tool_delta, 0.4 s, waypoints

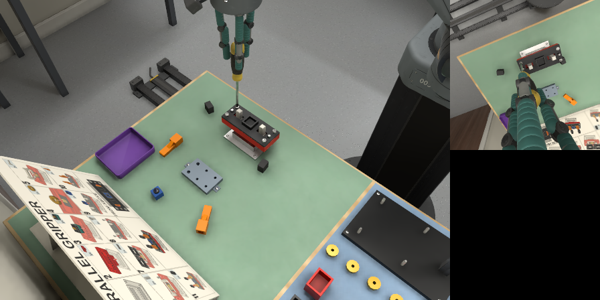R 7 574 654, 0 100 0, 93 0 -38, 33. Base. Camera 809, -3 82 57, 100 3 0

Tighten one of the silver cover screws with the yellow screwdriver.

R500499502501499525489 B500500500
